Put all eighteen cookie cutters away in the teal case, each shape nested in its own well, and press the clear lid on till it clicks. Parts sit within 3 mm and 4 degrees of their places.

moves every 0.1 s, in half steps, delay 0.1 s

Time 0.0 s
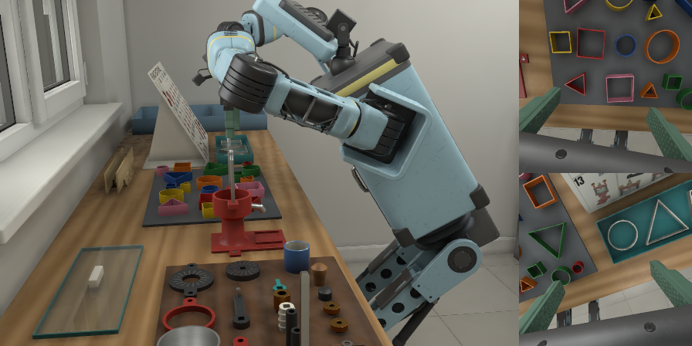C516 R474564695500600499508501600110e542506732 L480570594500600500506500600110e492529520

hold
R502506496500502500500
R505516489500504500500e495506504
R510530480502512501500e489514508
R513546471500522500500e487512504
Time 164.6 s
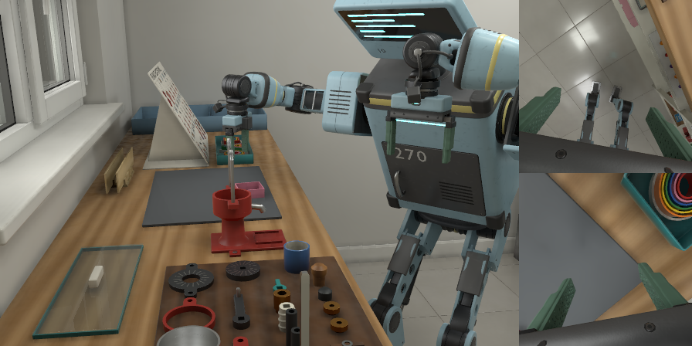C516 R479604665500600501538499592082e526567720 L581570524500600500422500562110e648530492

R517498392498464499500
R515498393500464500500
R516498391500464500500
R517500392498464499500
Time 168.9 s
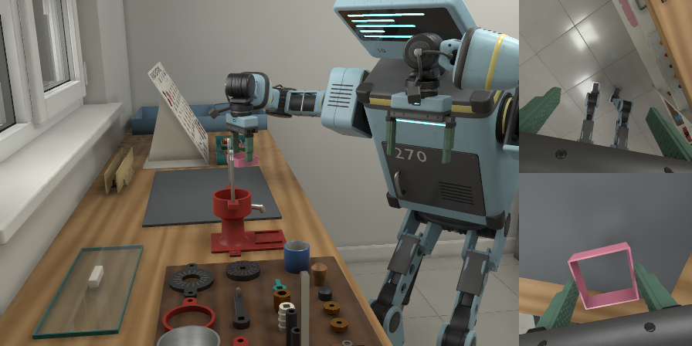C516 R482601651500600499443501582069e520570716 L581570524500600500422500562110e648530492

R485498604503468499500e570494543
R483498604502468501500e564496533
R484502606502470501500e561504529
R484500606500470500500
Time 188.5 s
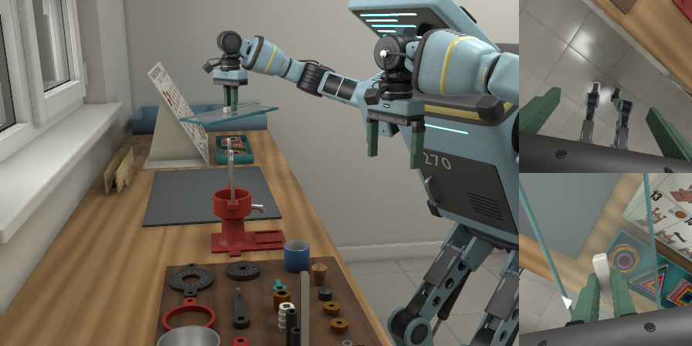C516 R473573697500600500417500556016e543549703 L566570518500600500447500585110e619530465

R498512564500462500500e506508505
R498516564502462501500
R497522566502464501500
R497532566502464501500
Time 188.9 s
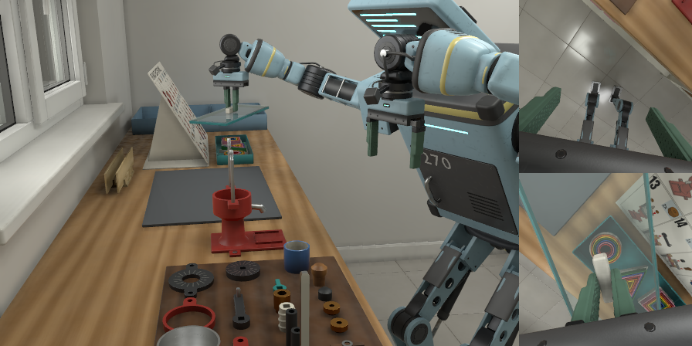C516 R473576709500600500406500534016e543551704 L566570518500600500447500585110e619530465

R497540566502462501500
R498548564500464500500
R497558566501464498500
R497562563502464501500
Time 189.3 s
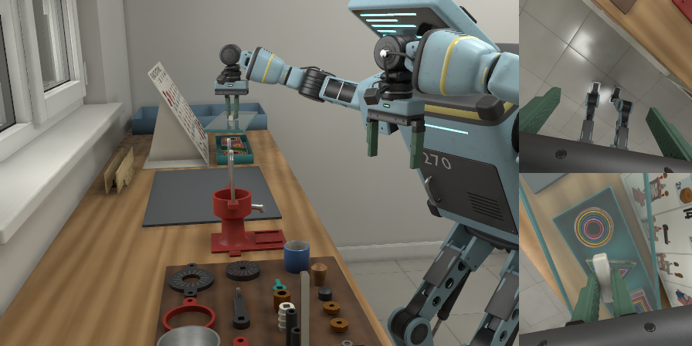C516 R472587724501600500400501507016e544554705 L566570518500600500447500585110e619530465

R497566559502470501500
R496568552500480500500
R497552532500490500500
R497534514
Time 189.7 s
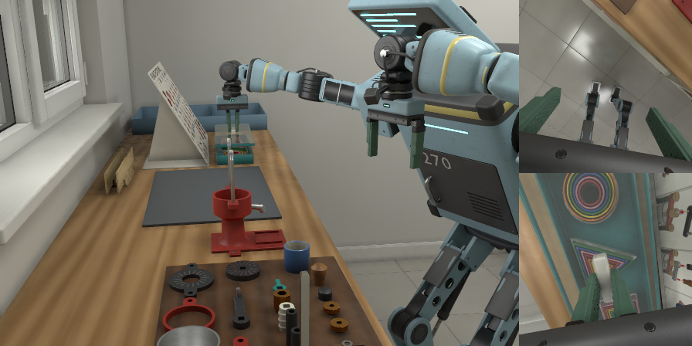C516 R472601735501600500400501490016e542554704 L566570518500600500447500585110e619530465

R498516504
R500504500
hold
hold
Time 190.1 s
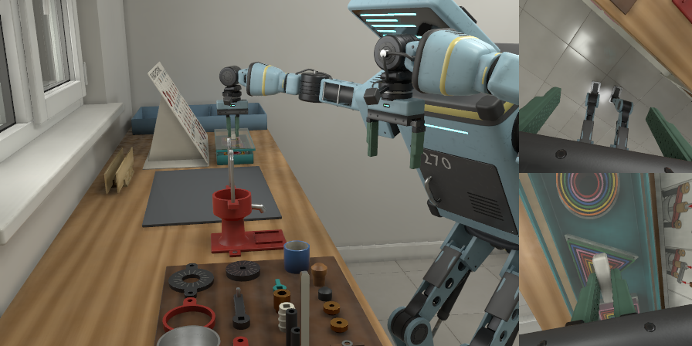C516 R472603735500600500400500490016e542555704 L566570518500600500447500585110e619530465

R503506504496500494500
R495508504498502490500
R490500506502502492500
R493498505500502496500
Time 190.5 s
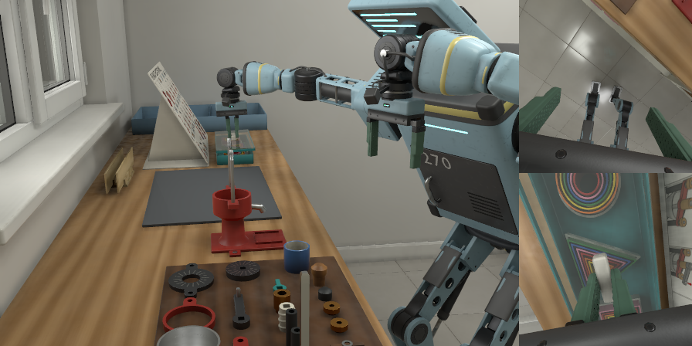C516 R471604736505600499401505491016e535551697 L566570518500600500447500585110e619530465

R496502500499500497500e452520448
R496506495e466522462
R496508495e487512486
R500508500e504500505
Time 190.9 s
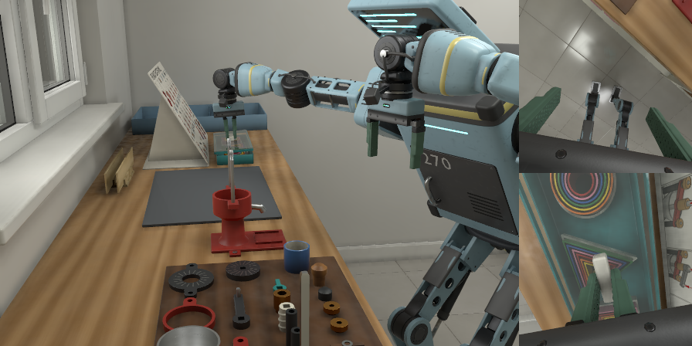C516 R470605736506600499401506491016e528555689 L566570518500600500447500585110e619530465

R504506502500500500500e510496512
R504502500e517490515
R504498497e524484524
R505498496e527482525
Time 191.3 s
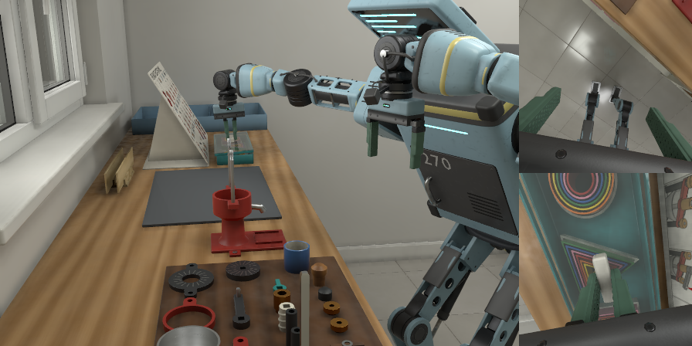C516 R471606736506600499401506491016e531553693 L566570518500600500447500585110e619530465

R506500496499500502500
R505500498500500504500
R505502498502502505500
R504506500501502507500
